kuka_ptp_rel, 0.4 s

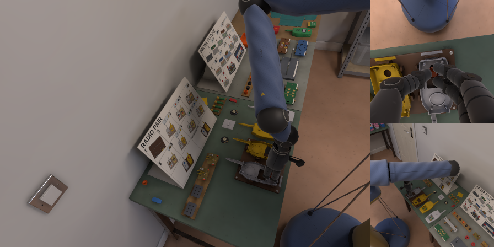R joints 76 30 -121 126 -65 -33 114, 425 -107 58, 1 0 -100, 36 93 1, 1, tips 0 -12 176, 15 10 179, -15 12 178. Torso joints 896. Base. Camera 541 371 979, 26 -57 -78, -96 -24 -15

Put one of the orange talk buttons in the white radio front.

PTP_REL {A1 -0.68, A2 0.45, A3 -0.08, A4 -0.75, A5 0.98, A6 0.08, A7 -1.48}
GRIP(0.0)
